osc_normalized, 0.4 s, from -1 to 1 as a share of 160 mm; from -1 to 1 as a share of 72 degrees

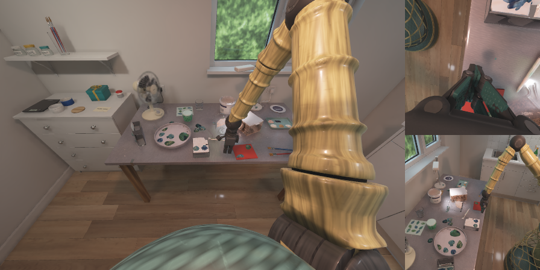R 596 -420 824, 1 1 -100, 86 -50 0, 0. Base. Head -24 42. Camera 127 -35 1489, 68 -30 -67, -41 -91 0

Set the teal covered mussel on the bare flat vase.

[-0.112, -0.154, -0.136, 0.000, -0.004, 0.239, 1.00, 0.000, 0.000, 0.000, 0.000, 0.000]
